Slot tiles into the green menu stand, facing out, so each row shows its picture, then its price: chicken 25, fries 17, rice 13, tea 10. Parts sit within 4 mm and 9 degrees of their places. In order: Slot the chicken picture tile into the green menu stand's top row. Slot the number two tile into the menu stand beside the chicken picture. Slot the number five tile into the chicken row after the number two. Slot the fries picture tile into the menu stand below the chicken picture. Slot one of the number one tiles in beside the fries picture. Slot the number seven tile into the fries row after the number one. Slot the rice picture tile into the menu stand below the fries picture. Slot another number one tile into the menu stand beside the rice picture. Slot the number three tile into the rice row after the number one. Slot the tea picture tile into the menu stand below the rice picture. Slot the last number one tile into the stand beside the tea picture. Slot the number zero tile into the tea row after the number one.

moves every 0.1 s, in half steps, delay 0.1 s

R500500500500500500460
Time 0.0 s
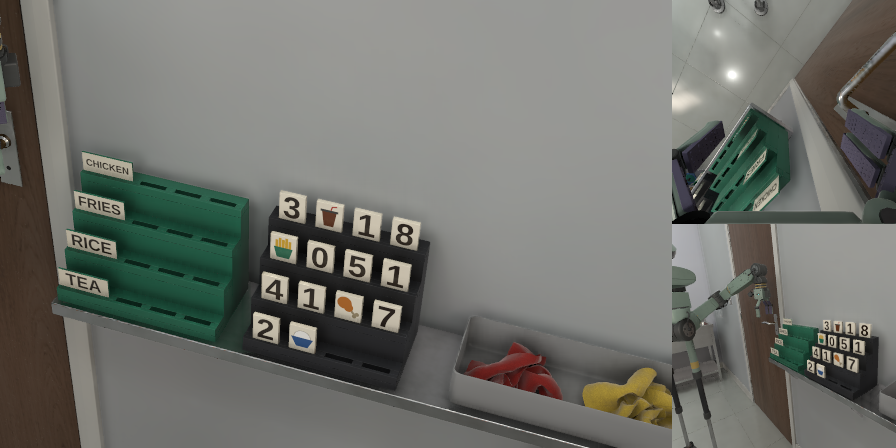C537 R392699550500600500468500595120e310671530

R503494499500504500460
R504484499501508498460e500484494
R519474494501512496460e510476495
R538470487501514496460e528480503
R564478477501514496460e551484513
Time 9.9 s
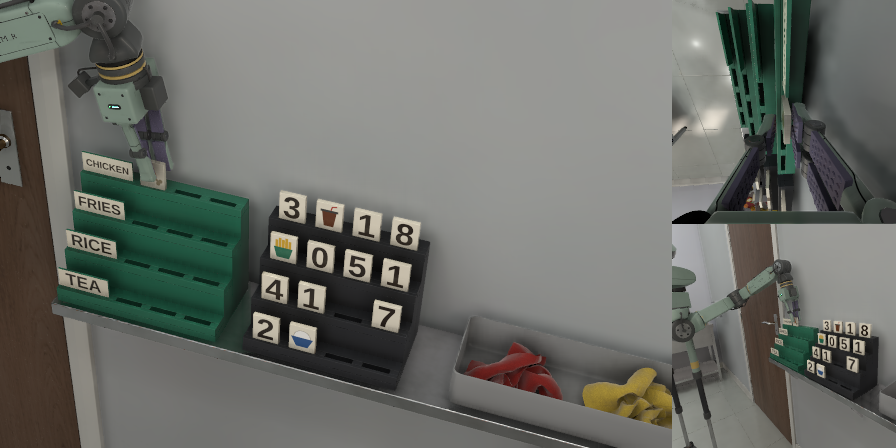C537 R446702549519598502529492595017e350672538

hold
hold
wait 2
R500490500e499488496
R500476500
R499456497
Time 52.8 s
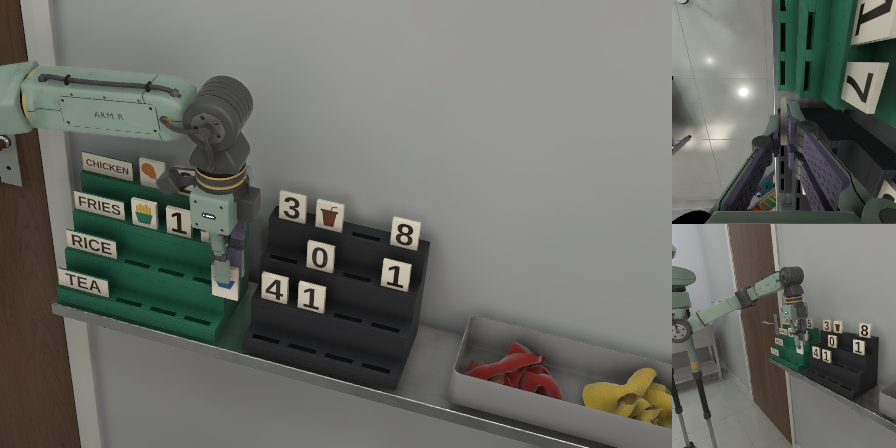C537 R472719516502600504530495595006e386671528

R400490547e403494533
R403490546e405494525
R409492546e411498519
R425494541e426500513
R446502537
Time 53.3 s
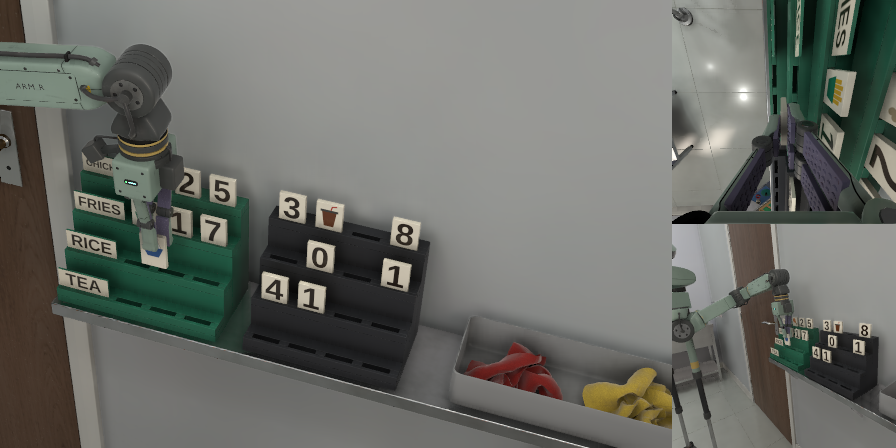C537 R447716528502600504530496595006e360669536

R470514534
R490522524
R498524512
R501516504
R500508500
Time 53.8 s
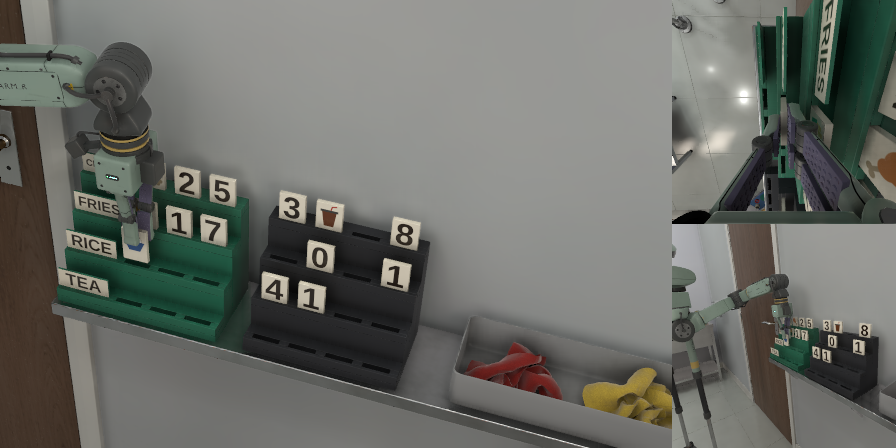C537 R442721534501600504530496595006e352672538

hold
R500500500
hold
R500502500
R500504500
R500508500502500501500
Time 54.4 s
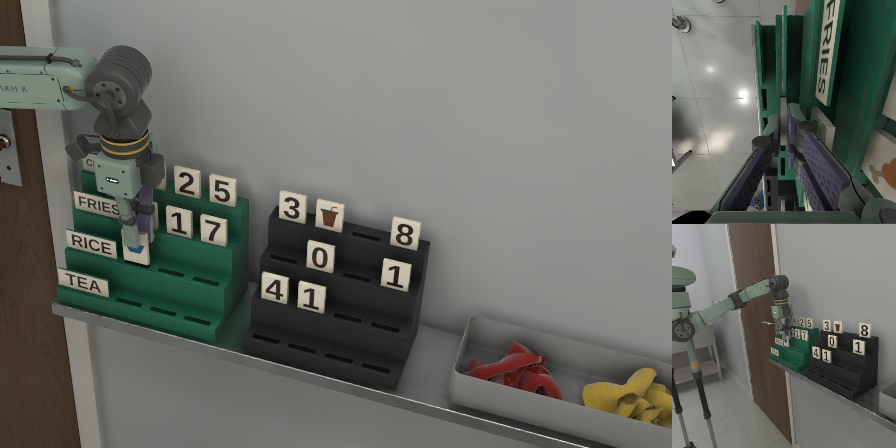C537 R442721534501600504530496595006e352673539

R500510500
R500510500
R500510500
R500512500
R500510500e498500499
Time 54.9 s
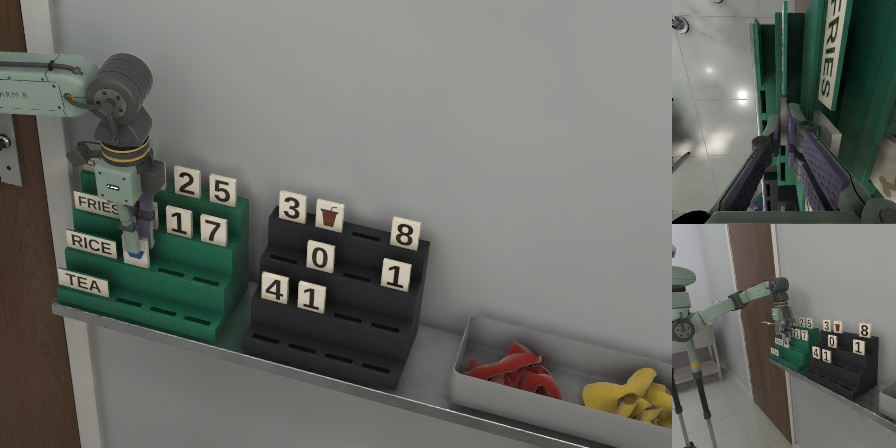C537 R442724534501600505530495595006e352674539

R500506500e496496499
R500502500500500500510
R500502500500500500509
hold
hold
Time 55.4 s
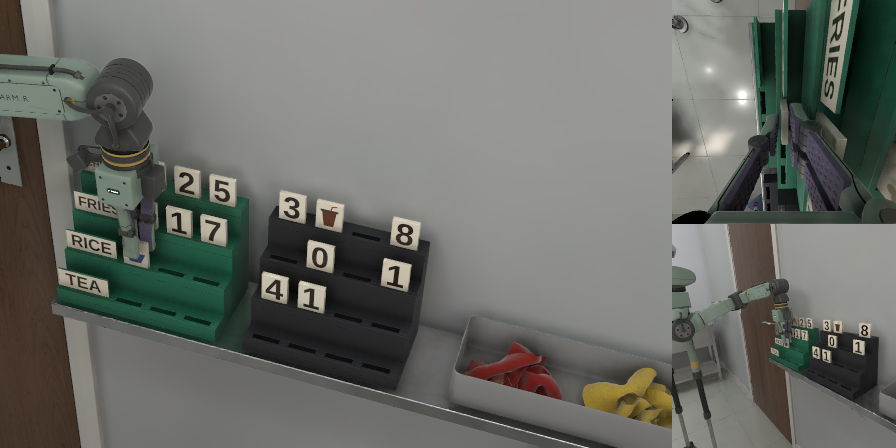C537 R442725534501600505530495595015e352674539

hold
hold
hold
hold
hold
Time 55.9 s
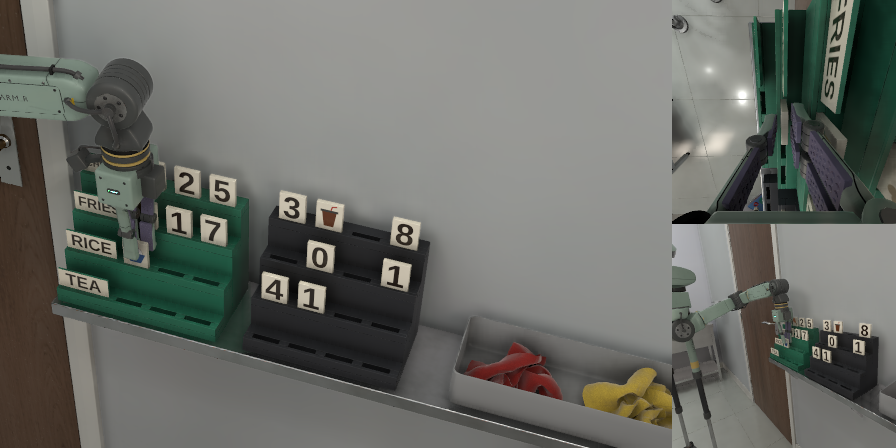C537 R442725534501600505530495595015e352674539

hold
R500488500
R500474500
R499456497
R501444492499502497500
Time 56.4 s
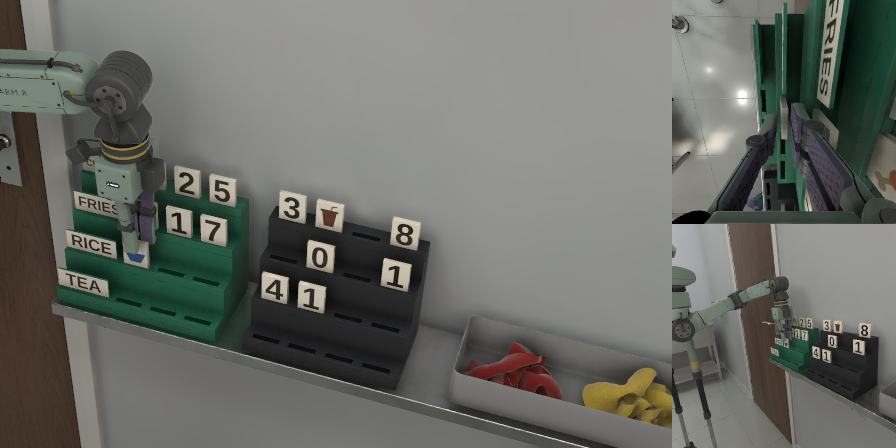C537 R442722534501600505530495595015e352673539

R509444484498502493500e501476490
R521454480497500491500e505480491
R549468474496500488500e530490493
R578476475496500488500e555498493
R599482476496500486500e571502490
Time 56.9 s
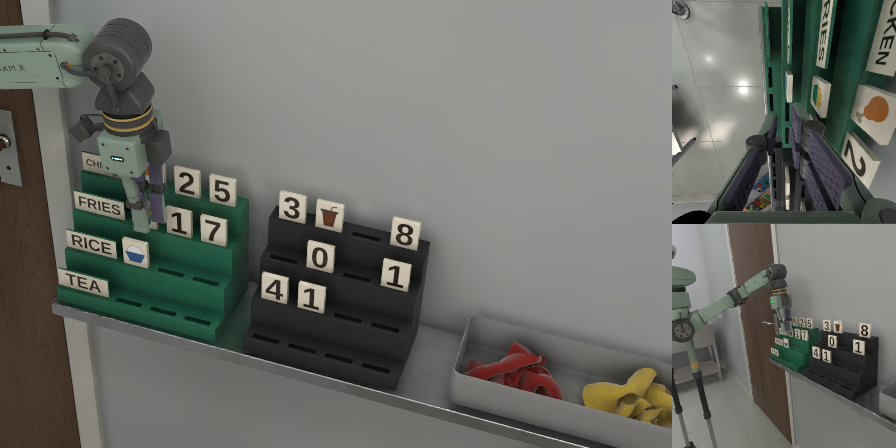C537 R449709529509600502530495595015e354668537

R605486476496500486500e577504485
R607486476496500486500e580506480
R609484475494502485500e584506475
R611486476494502485500e582508470
R611486476497500484500e583508466
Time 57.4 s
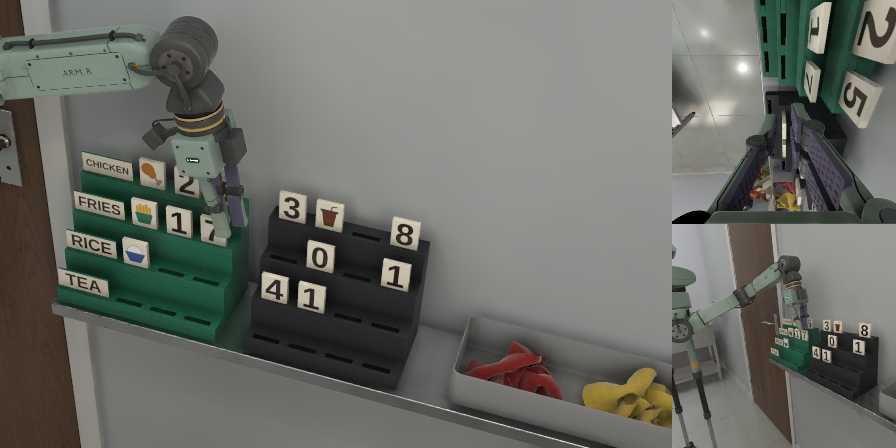C537 R477705523520598497531497595015e376669532

R611486476497500484500e581508459
R609486477497500484500e583508454
R611486476497500484500e584508444
R611486476497500484500e585508435
R609486477497500484500e584508425
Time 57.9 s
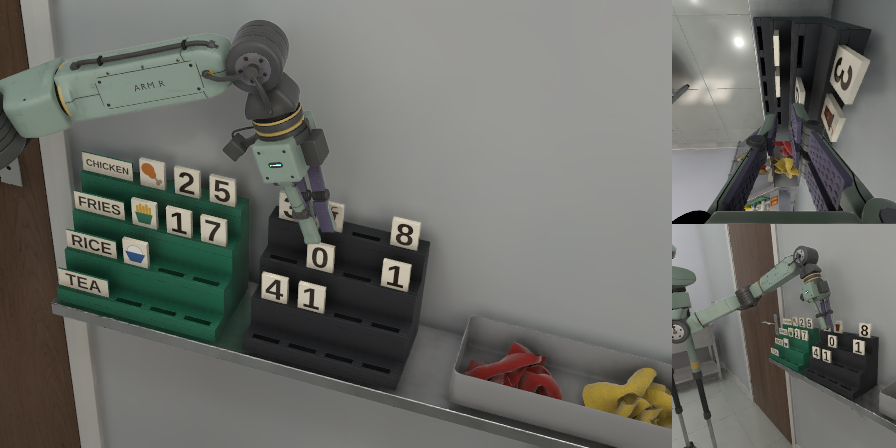C537 R507701516532594493531497595015e399671519

R603488482497500484500
R590494488497500484500
R574504493497500484500
R546526507497498484500
R527544515496498486500
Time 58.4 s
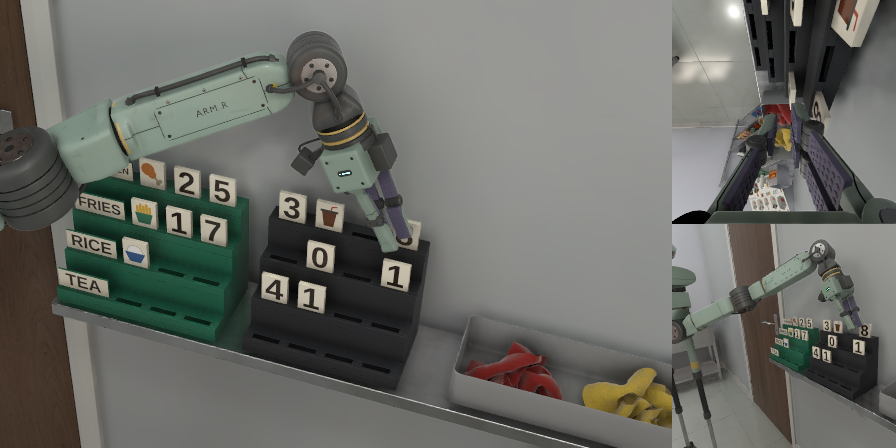C537 R530700512544589488531497595015e420674497

R511556518499500491500
R504558508
R499546502
R500530500
R500514500
